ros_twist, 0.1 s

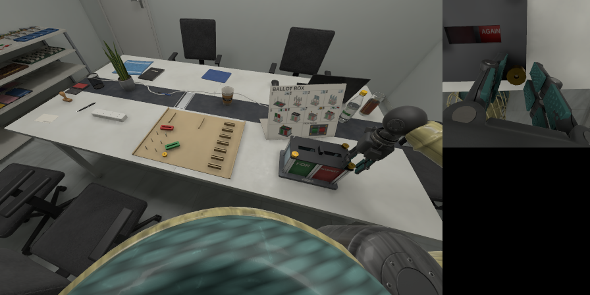R 327 -625 174, 0 0 -100, -75 -66 0, 38. Base. Head -15 51. Camera 123 -21 718, 61 -16 -78, -26 -97 0

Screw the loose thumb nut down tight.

twist: {linear: {x: 0.004, y: 0.005, z: 0.002}, angular: {x: 0.00, y: 0.01, z: 1.84}}
gripper: {position: 0.038}
cmd_vel: {linear: {x: 0.000, y: 0.000}, angular: {z: 0.00}}
head: {pan: 0.00, tilt: 0.00}
